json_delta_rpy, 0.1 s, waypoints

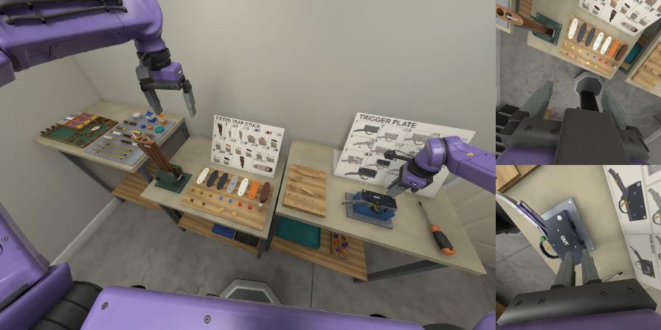R 500 -498 993, 0 0 -100, 87 -49 0, 17. L 545 263 1257, 0 0 -100, 0 -100 0, 94. Base. Camera 127 7 1529, 64 6 -77, 9 -100 0

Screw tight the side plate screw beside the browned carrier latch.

{"right": {"position": {"x": -2.9, "y": -14.9, "z": -3.8}, "rotation": {"roll": 0.0, "pitch": 0.0, "yaw": 46.6}}, "left": {"position": {"x": 0.0, "y": 0.4, "z": -0.2}}, "base": {"forward": 0.1, "left": 0.0, "turn_left": 0.0}}
